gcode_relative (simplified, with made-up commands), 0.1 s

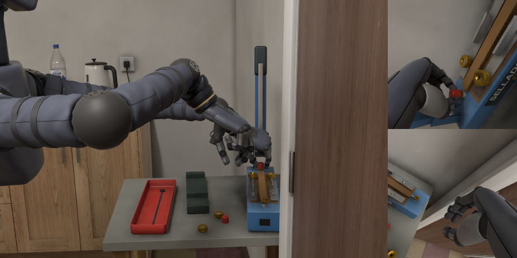R 589 -179 203, 0 0 -100, 97 -24 0, 11, tips 15 34 125, 23 59 125, 7 60 126, -10 40 66, -21 39 60. L 739 117 82, 24 37 -90, -88 47 -4, 2, tips 13 -36 123, 16 -60 125, 7 -45 63, -10 -43 56, -22 -41 51. Base. Camera 375 -1163 525, 13 96 -24, 99 -14 -2

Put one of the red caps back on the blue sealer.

T1 G91 G1 X0.0 Y0.0 Z0.0 A0.0 B0.0 C0.0 S11.0
T2 G91 G1 X0.0 Y0.6 Z-1.4 A0.0 B0.0 C0.0 S0.0
